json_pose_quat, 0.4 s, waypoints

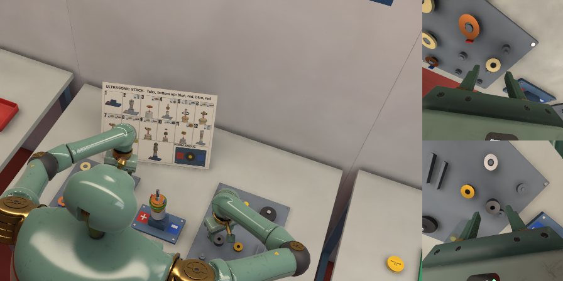R 416 -227 60, 0 0 -100, -73 69 0, 56. L 478 181 55, -35 1 -94, 27 -96 -11, 56. Base. Camera -391 -360 1641, 59 15 -79, 33 -94 7
{"right": {"position": [0.416, -0.227, 0.060], "rotation": [0.001, 0.397, -0.918, 0.000], "gripper": 0.056}, "left": {"position": [0.478, 0.181, 0.055], "rotation": [0.031, -0.973, -0.143, 0.177], "gripper": 0.056}, "base": [0.000, 0.000, 0.000]}

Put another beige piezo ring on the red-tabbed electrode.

{"right": {"position": [0.416, -0.228, 0.060]}, "left": {"position": [0.466, 0.180, 0.019]}, "base": [0.000, 0.000, -0.001]}
